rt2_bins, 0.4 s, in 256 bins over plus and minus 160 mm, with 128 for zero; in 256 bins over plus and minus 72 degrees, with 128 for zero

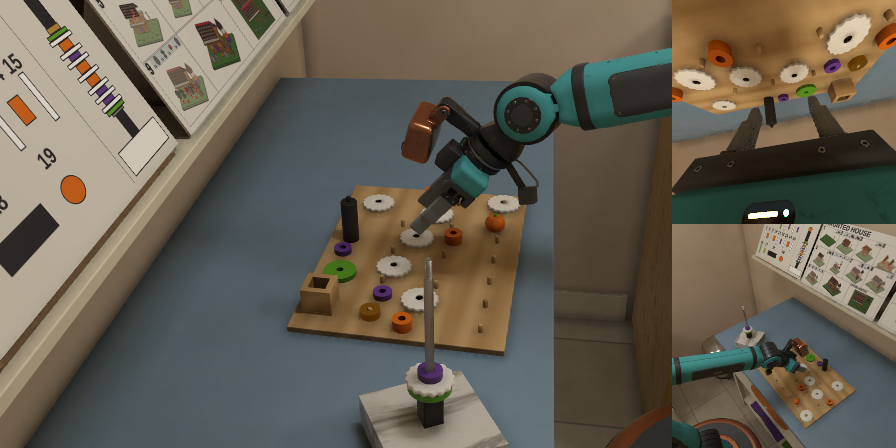R 572 -68 920, 65 -1 -76, 2 100 0, 65. Camera 423 1002 1564, 22 -83 -52, -97 -22 -7

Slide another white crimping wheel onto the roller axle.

0 138 97 102 128 134 127 105
